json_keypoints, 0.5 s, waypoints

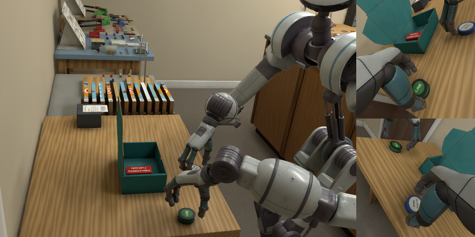R 519 24 837, -1 0 -100, 88 48 -1, 73, tips 21 12 153, 30 105 155, 6 105 155. L 624 274 851, 0 0 -100, -68 73 0, 82, tips 21 -7 153, 30 -109 155, 6 -109 155. Base. Camera 949 1169 1610, -25 -87 -43, -97 24 9
{"right": {"points": [520.6, 24.7, 957.0, 478.6, 2.2, 837.5, 559.9, 46.6, 836.5], "thumb": [21.0, 12.2, 153.4], "index": [29.7, 105.4, 154.9], "middle": [5.8, 105.0, 154.9]}, "left": {"points": [623.9, 273.9, 970.7, 589.6, 311.0, 850.6, 658.7, 236.5, 850.9], "thumb": [21.0, -6.8, 153.2], "index": [30.1, -108.6, 155.0], "middle": [5.6, -109.0, 154.6]}, "base": [0.0, 0.0, 0.000]}

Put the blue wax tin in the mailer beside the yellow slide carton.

{"right": {"points": [519.6, 23.9, 947.7, 494.3, 10.5, 827.9, 542.8, 37.0, 827.4], "thumb": [21.2, 20.5, 153.5], "index": [29.7, 92.5, 155.0], "middle": [5.8, 92.6, 155.1]}, "left": {"points": [624.0, 273.8, 971.1, 589.5, 311.2, 851.0, 659.0, 236.2, 851.2], "thumb": [21.0, -6.9, 153.3], "index": [30.1, -108.8, 154.9], "middle": [5.6, -109.2, 154.6]}}
